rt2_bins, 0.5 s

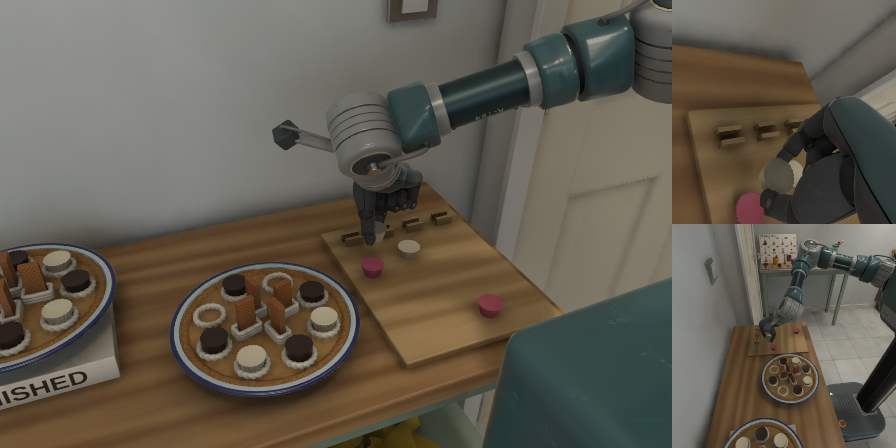R 586 -87 76, 2 -3 -100, 71 -71 4, 14, tips 15 25 124, 15 65 126, 7 44 64, -10 41 57, -21 40 52. Base. Camera 0 232 528, 76 -33 -56, -40 -92 0

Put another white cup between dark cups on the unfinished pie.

0 119 215 127 129 127 167 255 128 128 128 128 128 128 128 129 128 127 129 127 128 129 127 128 128 128
